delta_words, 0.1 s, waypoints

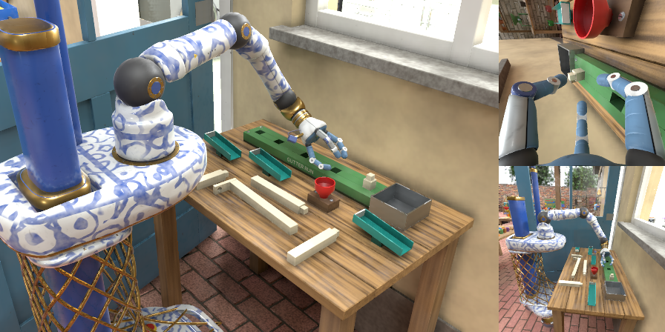R 267 699 1317, 60 50 -63, 8 74 67, 53, tips 0 -34 146, 30 17 146, -30 17 147. Base. Camera 800, 1 48 88, 100 -1 0

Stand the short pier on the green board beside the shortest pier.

R left 46 up 14 away 6 tipaway 23 cw 16 tipright 8 open 1t500501500i500500500m500500500 B500500500
